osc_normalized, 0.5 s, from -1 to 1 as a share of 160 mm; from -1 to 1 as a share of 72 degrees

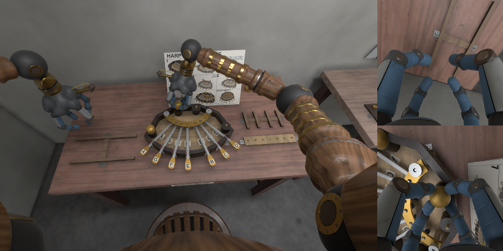R 669 8 125, -14 24 -96, 55 -79 -28, 33, tips 0 -27 177, 26 0 177, 0 26 177, -27 -1 177. L 553 423 200, 0 0 -100, -43 -90 0, 53, tips 0 36 179, 36 0 178, 0 -36 179, -36 0 179. Base. Head -4 58. Camera 106 -3 818, 52 -4 -85, -8 -100 0

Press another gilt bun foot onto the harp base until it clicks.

[0.000, 0.002, -0.036, 0.000, 0.000, 0.000, 0.81, 0.000, 0.000, 0.000, 0.000, 0.000, 0.000, 0.000, 0.000, 0.000, 0.000, 0.000, 0.000, 0.000, 0.000, 0.000, 0.000, 0.000, 0.000, 0.46, 0.000, 0.000, 0.000, 0.000, 0.000, 0.000, 0.000, 0.000, 0.000, 0.000, 0.000, 0.000, 0.000, 0.000, 0.000, 0.000, 0.000]
